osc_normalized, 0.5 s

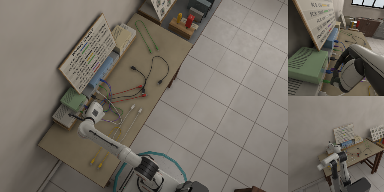R 644 -167 120, 46 -5 -89, -12 -99 0, 0, tips 24 50 154, 26 77 157, 9 64 89, -14 61 79, -32 60 72. Base. Camera 135 172 1973, 13 -31 -94, -85 -52 6

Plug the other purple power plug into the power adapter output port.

[0.066, 0.001, 0.003, 0.000, 0.000, 0.000, 1.00, -0.002, 0.003, -0.001, -0.001, -0.001, 0.000, 0.000, 0.000, 0.000, 0.000, 0.000, 0.000, 0.003, -0.006, 0.007, 0.000, 0.000, 0.000]
